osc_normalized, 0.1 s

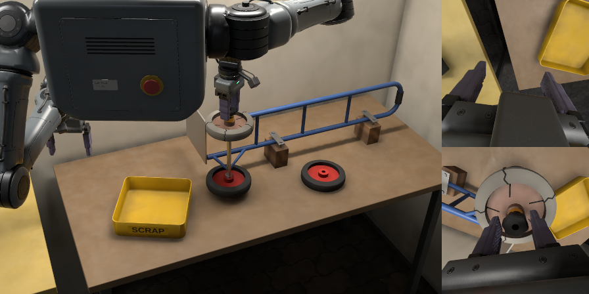R 370 -217 309, 0 0 -100, -88 47 0, 48. L 217 236 270, 0 0 -100, 0 -100 0, 94. Base. Camera -1124 -209 1242, 81 1 -58, 1 -100 0

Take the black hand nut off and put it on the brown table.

[0.000, 0.000, 0.000, 0.004, 0.006, -0.337, -0.01, 0.000, 0.000, 0.000, 0.000, 0.000, 0.000, -1.00, 0.000, 0.000, 0.000]
